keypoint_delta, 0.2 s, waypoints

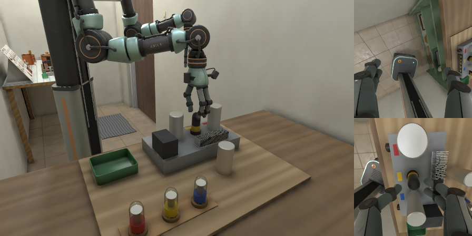R 69 284 684, 2 100 -5, 51 -5 -86, 46, tips 0 -32 145, 12 31 147, -12 31 147. L 71 214 1187, 4 94 -34, 11 -34 -94, 126, tips 0 75 145, 12 -74 147, -12 -74 147. Base. Camera 427, 1 41 91, 100 -2 0

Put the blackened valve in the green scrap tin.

R500536498502500496498500504t500501500i500500500m500500500 L501500498499502502500499503 B500500501
